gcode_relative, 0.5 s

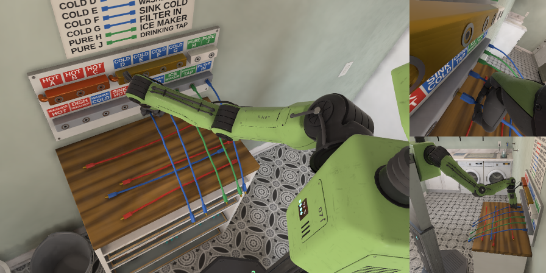R 503 -500 1016, 31 -4 -95, -77 -59 -23, 0, tips 17 37 107, 19 53 109, 7 45 62, -10 44 56. Base. Camera 362 231 1904, -6 -60 -80, -99 -7 13

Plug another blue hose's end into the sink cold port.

G91 G1 X7.1 Y-9.4 Z1.4 A0.0 B-0.6 C0.0 S0.1
M100 (thumb) 0.0 1.5 -1.0
